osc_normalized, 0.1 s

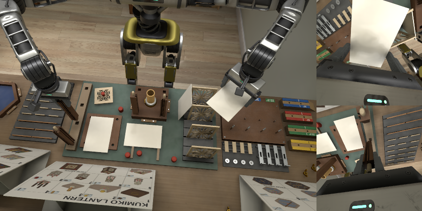R 485 -279 1037, 0 0 -100, 2 -100 0, 24. L 400 354 1058, 0 0 -100, -67 -74 0, 103. Base. Camera 822 78 1746, -45 -1 -89, -8 100 3

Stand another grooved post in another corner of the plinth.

[-0.078, 0.105, 0.032, 0.000, -0.001, 0.196, 0.99, 0.000, 0.000, 0.000, 0.000, 0.000, 0.000, -0.67, 0.000, 0.000, 0.000]
